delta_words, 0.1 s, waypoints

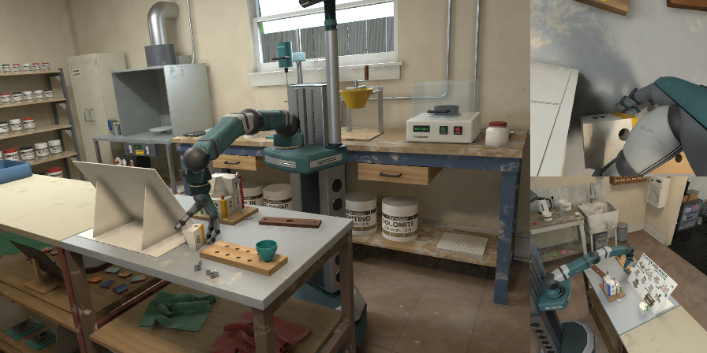R -261 481 1191, -56 80 -23, 74 60 31, 92, tips 15 -7 124, 24 100 126, 7 100 125. Base. Camera 1346, -2 26 97, 100 8 0

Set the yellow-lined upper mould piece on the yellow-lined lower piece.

R right 0 tipaway 0 close 2t500503500i500498500m500498500
